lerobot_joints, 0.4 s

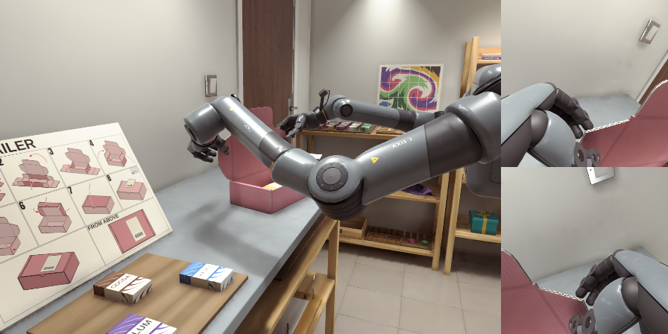R joints 21 65 -17 108 65 -39 72, 669 -264 1030, 28 77 -58, 94 -35 0, 24, tips 17 27 124, 25 66 125, 6 67 124, -14 68 121. L joints 52 28 -20 74 76 -59 34, 735 46 1031, -14 -81 -57, -99 17 1, 24, tips 17 -27 123, 25 -67 125, 6 -67 124, -14 -67 121. Torso joints 632. Base. Camera 173 938 1240, 45 -86 -24, -89 -46 -1
{"right_j1.pos": 21.1, "right_j2.pos": 64.6, "right_j3.pos": -16.5, "right_j4.pos": 107.6, "right_j5.pos": 65.5, "right_j6.pos": -39.2, "right_j7.pos": 71.6, "right_grip.pos": 25, "right_thumb_x.pos": 17.1, "right_thumb_y.pos": 26.6, "right_thumb_z.pos": 123.5, "right_index_x.pos": 25.3, "right_index_y.pos": 66.4, "right_index_z.pos": 124.8, "right_middle_x.pos": 5.6, "right_middle_y.pos": 67.0, "right_middle_z.pos": 124.4, "right_ring_x.pos": -14.5, "right_ring_y.pos": 67.9, "right_ring_z.pos": 121.1, "left_j1.pos": 51.6, "left_j2.pos": 28.5, "left_j3.pos": -20.4, "left_j4.pos": 73.6, "left_j5.pos": 76.5, "left_j6.pos": -58.8, "left_j7.pos": 33.6, "left_grip.pos": 25, "left_thumb_x.pos": 17.0, "left_thumb_y.pos": -26.5, "left_thumb_z.pos": 123.4, "left_index_x.pos": 25.3, "left_index_y.pos": -66.5, "left_index_z.pos": 124.6, "left_middle_x.pos": 5.6, "left_middle_y.pos": -67.1, "left_middle_z.pos": 124.5, "left_ring_x.pos": -14.3, "left_ring_y.pos": -66.7, "left_ring_z.pos": 121.0, "t1.pos": 632.2, "forward.pos": 0.0, "left.pos": 0.0, "turn_left.pos": 0.0}

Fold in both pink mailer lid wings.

{"right_j1.pos": 21.3, "right_j2.pos": 64.3, "right_j3.pos": -16.7, "right_j4.pos": 107.4, "right_j5.pos": 65.2, "right_j6.pos": -39.2, "right_j7.pos": 71.7, "right_grip.pos": 17, "right_thumb_x.pos": 17.0, "right_thumb_y.pos": 30.6, "right_thumb_z.pos": 122.5, "right_index_x.pos": 25.1, "right_index_y.pos": 62.8, "right_index_z.pos": 124.4, "right_middle_x.pos": 5.6, "right_middle_y.pos": 65.8, "right_middle_z.pos": 123.9, "right_ring_x.pos": -13.9, "right_ring_y.pos": 62.4, "right_ring_z.pos": 121.2, "left_j1.pos": 51.7, "left_j2.pos": 28.3, "left_j3.pos": -20.5, "left_j4.pos": 73.5, "left_j5.pos": 76.3, "left_j6.pos": -58.7, "left_j7.pos": 33.8, "left_grip.pos": 17, "left_thumb_x.pos": 17.1, "left_thumb_y.pos": -29.9, "left_thumb_z.pos": 122.3, "left_index_x.pos": 25.3, "left_index_y.pos": -63.8, "left_index_z.pos": 124.2, "left_middle_x.pos": 5.6, "left_middle_y.pos": -65.8, "left_middle_z.pos": 124.0, "left_ring_x.pos": -14.3, "left_ring_y.pos": -62.7, "left_ring_z.pos": 121.0, "t1.pos": 632.2, "forward.pos": 0.0, "left.pos": 0.0, "turn_left.pos": 0.0}
